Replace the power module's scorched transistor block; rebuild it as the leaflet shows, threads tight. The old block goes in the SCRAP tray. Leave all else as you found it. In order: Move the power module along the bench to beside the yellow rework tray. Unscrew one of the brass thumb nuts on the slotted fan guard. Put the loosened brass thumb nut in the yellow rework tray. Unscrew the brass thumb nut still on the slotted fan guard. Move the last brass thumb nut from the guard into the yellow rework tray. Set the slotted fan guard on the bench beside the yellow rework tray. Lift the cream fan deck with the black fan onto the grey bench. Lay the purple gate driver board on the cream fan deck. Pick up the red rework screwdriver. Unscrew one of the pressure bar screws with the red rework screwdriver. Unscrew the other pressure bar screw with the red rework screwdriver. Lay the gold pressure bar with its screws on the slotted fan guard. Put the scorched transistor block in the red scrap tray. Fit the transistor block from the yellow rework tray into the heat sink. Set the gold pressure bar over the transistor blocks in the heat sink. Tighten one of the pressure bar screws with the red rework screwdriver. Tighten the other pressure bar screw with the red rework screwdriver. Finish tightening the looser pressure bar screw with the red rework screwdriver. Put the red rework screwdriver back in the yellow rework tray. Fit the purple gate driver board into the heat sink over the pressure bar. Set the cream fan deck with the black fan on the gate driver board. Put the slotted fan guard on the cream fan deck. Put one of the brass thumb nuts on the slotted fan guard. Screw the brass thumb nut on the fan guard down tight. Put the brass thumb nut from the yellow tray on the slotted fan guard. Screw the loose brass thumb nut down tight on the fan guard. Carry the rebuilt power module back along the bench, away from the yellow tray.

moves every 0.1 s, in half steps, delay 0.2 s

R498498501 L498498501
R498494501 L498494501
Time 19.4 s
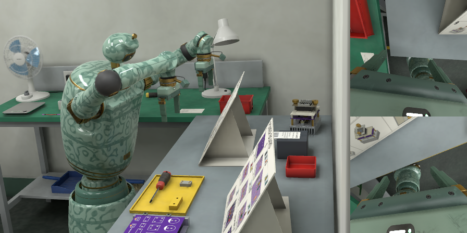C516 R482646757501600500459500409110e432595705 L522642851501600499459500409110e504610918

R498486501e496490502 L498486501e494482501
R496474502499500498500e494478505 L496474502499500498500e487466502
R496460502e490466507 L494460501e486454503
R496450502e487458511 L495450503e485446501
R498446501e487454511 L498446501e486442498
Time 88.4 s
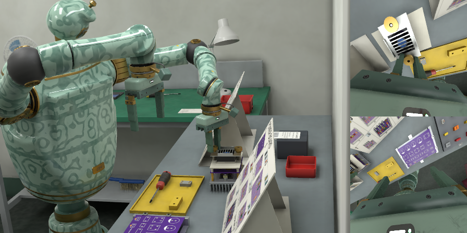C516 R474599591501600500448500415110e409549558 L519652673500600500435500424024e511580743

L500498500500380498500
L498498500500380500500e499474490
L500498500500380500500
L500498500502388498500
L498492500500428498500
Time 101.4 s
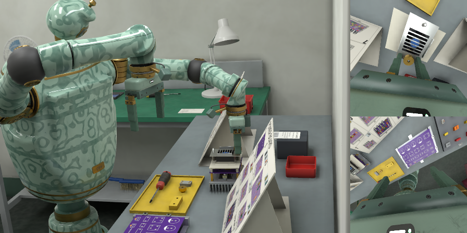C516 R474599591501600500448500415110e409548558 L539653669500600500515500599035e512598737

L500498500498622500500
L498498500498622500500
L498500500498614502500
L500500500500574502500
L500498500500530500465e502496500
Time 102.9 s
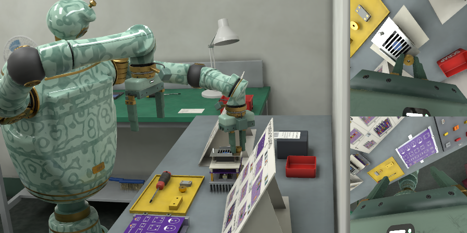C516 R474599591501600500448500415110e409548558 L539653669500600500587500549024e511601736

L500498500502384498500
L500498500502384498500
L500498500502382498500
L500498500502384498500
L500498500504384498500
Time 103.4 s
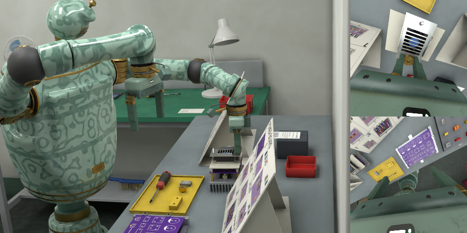C516 R474599591501600500448500415110e409548558 L539653669500600499500501600023e512597737

L500498500504384498500
L498498500502384498500
L498498500502384500500
L498498500502384500500
L498498500502384500500e502476498
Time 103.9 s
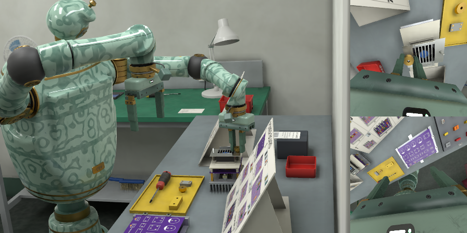C516 R474599591501600500448500415110e409548558 L539653669500600500413501549023e513593737

L498498500502384498500
L498498500502382498500
L498498500502384498500
L498498500502384498500
L498498500502384498500
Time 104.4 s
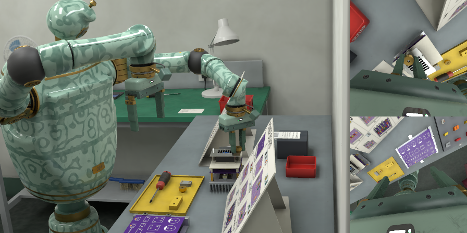C516 R474599591501600500448500415110e409548558 L539653669500600500414500449023e513588736

L498498500502384498500
L498498500502384498500
L498498500502382498500
L498498500502384498500
L498498500502384498500e500474494
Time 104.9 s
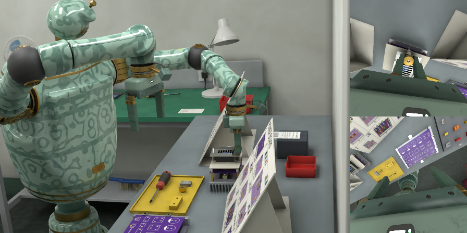C516 R474599591501600500448500415110e409548558 L539653669500600499502499400023e513583735

L498498500502384498500
L498498500502392498500
L498498500502430500500
L498498500502472500500
hold
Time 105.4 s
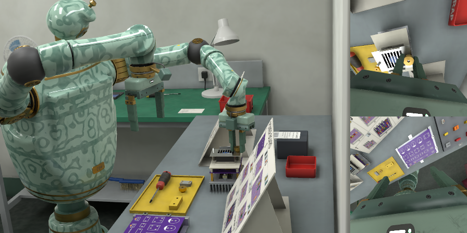C516 R474599591501600500448500415110e409548558 L539653669500600499587499450023e513578734

hold
L498498500502500500512
hold
hold
hold
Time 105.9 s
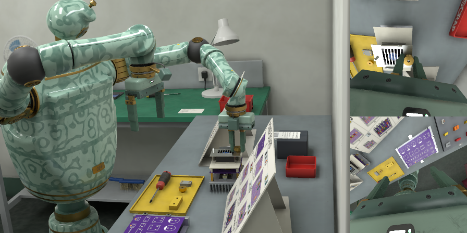C516 R474599591501600500448500415110e409548558 L539653669500600499592500462028e513577734

L500500502500510500500
L500500502500550500500
L500498500500594502500
L500498500500618502500
L500500500498622502500
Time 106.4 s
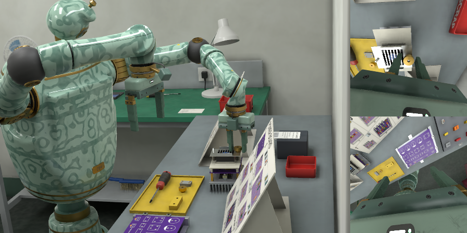C516 R474599591501600500448500415110e409548558 L539653669500600500586500449035e513578734

L498500500498624502500
L498500500500624502500
L498500502500622500500e500514502
L500500502498622500500
L500498500498624502500
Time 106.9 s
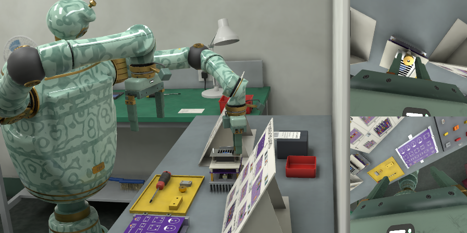C516 R474599591501600500448500415110e409548558 L539653669500600500494500400035e513584735

L498498500500622502500
L498498500500622502500
L500500500500622500500
L500500500498622500500
L498500500500622502500
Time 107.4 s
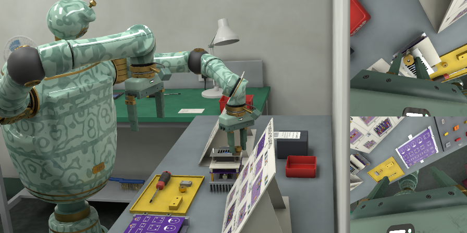C516 R474599591501600500448500415110e409548558 L539653669500600500408500461035e513588736

L498498500500622502500
L500500500500624502500
L500500500498622500500e498512502
L498500500498622500500
L498498500498622500500
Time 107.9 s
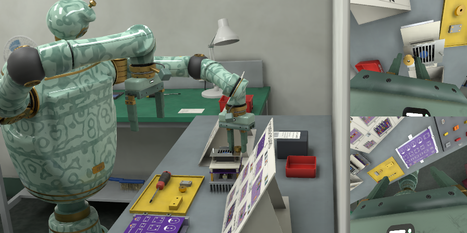C516 R474599591501600500448500415110e409548558 L539653669500600500424499565035e512594736

L500498500500622502500
L500500500500624502500
L500500500500624502500
L498500502498622500500
L498498502498622500500
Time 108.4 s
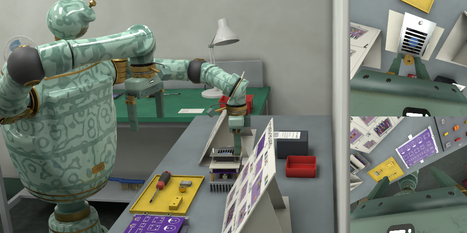C516 R474599591501600500448500415110e409548558 L539653669500600500524500597035e512598736

L500498502498622502500
L500500500500614502500
L498500500500574500500
L498498498500528500465
L500498500500504500500
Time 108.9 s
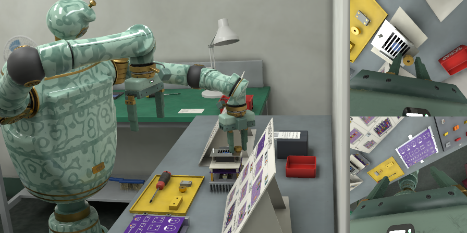C516 R474599591501600500448500415110e409548558 L539653669500600500597500523035e511603736

hold
hold
L500500500500492500500
L500500500500450500500
L500500500500406498500
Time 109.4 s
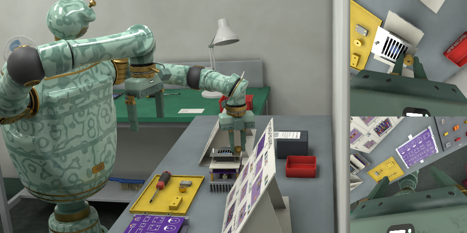C516 R474599591501600500448500415110e409548558 L539653669500600500599500511025e511603736

L500500500500382498500
L500500500502378498500
L500500500502376498500
L500500500502376498500
L500500500502378498500e504474502
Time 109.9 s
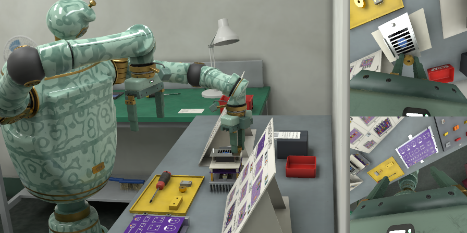C516 R474599591501600500448500415110e409548558 L539653669499600500563501578025e511600736

L500500500502378498500
L500500500504378498500
L500500500504376498500
L500500500504376498500
L498500500502376500500
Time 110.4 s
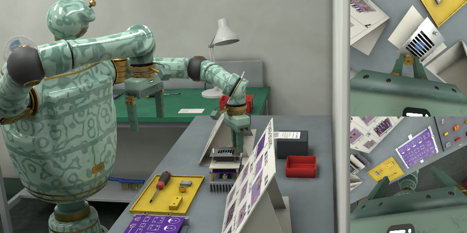C516 R474599591501600500448500415110e409548558 L539653669500600499458501591025e512595737

L498500500502378500500
L498498500502378500500
L500498500502376498500
L500498500502378498500
L500498500500378498500
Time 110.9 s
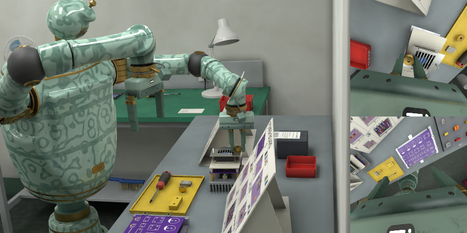C516 R474599591501600500448500415110e409548558 L539653669500600500400500502025e513590736

L500498500500378498500
L500498500502376498500
L500498500502376498500e500474498
L500498500502378498500
L500498500502378498500
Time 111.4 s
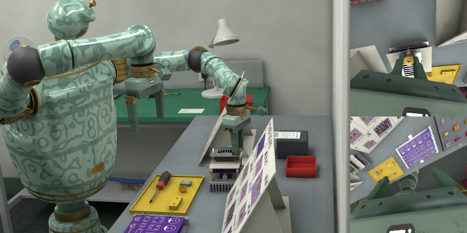C516 R474599591501600500448500415110e409548558 L539653669499600500454499411025e513586736

L500498500502376498500
L498498500504376498500
L498498500504376498500
L498498500502386498500
L498498500502428500500
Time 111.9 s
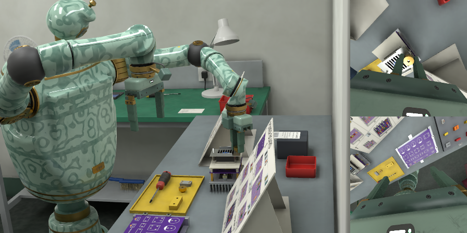C516 R474599591501600500448500415110e409548558 L539653669500600499560499420025e513580735

L498498500502472500500
hold
hold
L498498500500500500510
hold
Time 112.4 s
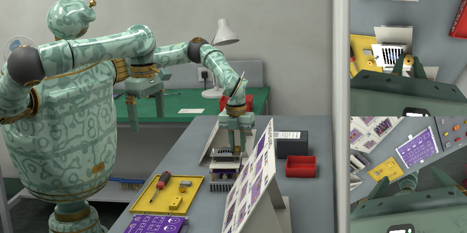C516 R474599591501600500448500415110e409548558 L539653669500600500593500462025e513577734

hold
hold
L500500502500508500500
L500500500500550502500
L500500500500594502500
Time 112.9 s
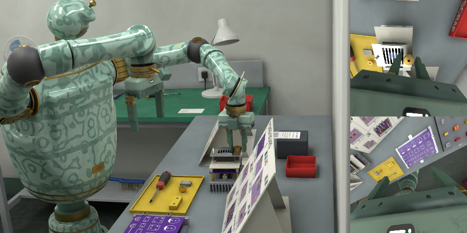C516 R474599591501600500448500415110e409548558 L539653669500600500593500462035e513577734

L500500502498618502500e500516506
L498500502498624500500
L498498500498622500500
L498498500500622502500
L500498500500622502500
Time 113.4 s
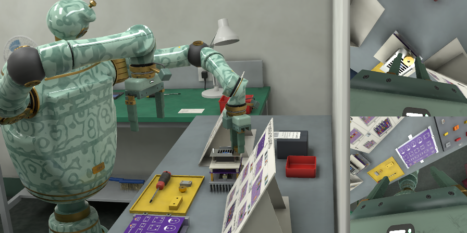C516 R474599591501600500448500415110e409549558 L539653669500600500528500404035e513581735

L500500500500622500500
L500500502500622500500
L500500500500622502500
L500500500498624502500
L498500500498624502500
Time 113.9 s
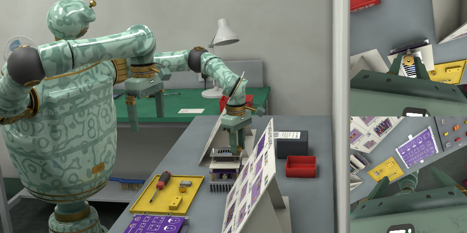C516 R474599591501600500448500415110e409548558 L539653669500600500427500432035e513586736

L498498500500622500500e498512502
L498498500500622500500
L498498500500624500500
L500500500500622502500
L500500500500622502500
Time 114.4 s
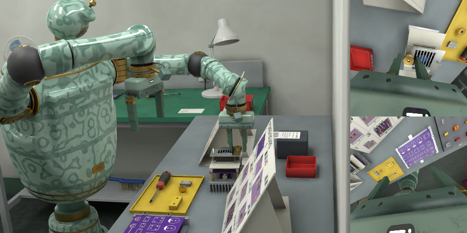C516 R474599591501600500448500415110e409548558 L539653669500600500406500535035e513591736

L498500500498622502500
L498500500498624502500
L500498500498624500500
L500500500500622500500
L498500500500622500500
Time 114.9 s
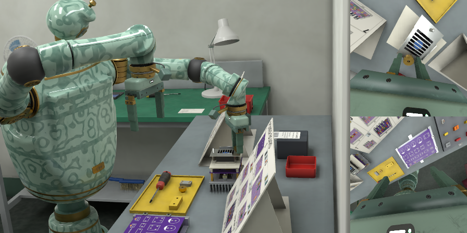C516 R474599591501600500448500415110e409548558 L539653669500600500491500600035e512596736

L500498500498622502500e498512500
L500498502498622502500
L500500502500622502500
L498500500500614500500
L498498500498574500500
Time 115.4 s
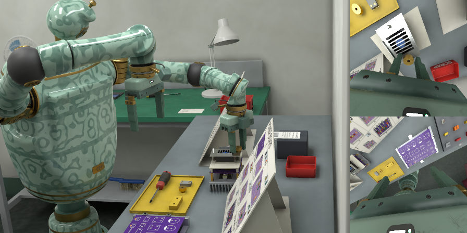C516 R474599591501600500448500415110e409548558 L539653669500600500585500553035e511600736

L498498500500530500465
hold
hold
hold
L500500500500490500500
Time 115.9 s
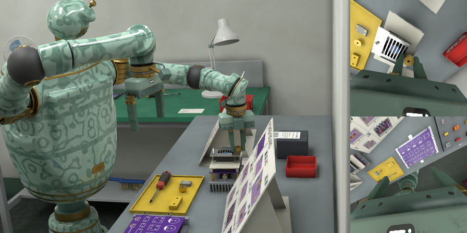C516 R474599591501600500448500415110e409548558 L539653669500600500599500511024e511603736

L500500500500450500500
L500500500500406500500
L500500500500382498500
L500500500500378498500
L500500500502378498500
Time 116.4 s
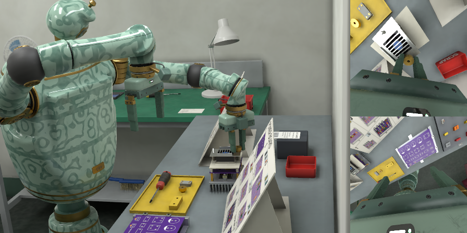C516 R474599591501600500448500415110e409548558 L539653669500600500584500554024e511601736

L500500500502378498500
L500500500502376498500
L500500500502376498500
L500500500502378498500
L500500500502378498500
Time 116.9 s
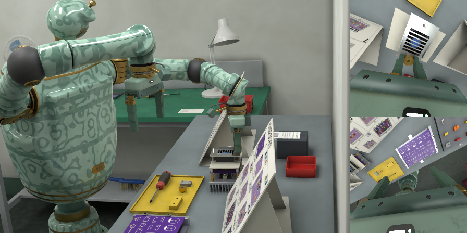C516 R474599591501600500448500415110e409548558 L539653669500600499489501599024e512597737

L500500500502378498500
L500500502502376500500e504474496
L500500502502376500500
L500500502502376498500
L500500502502378498500
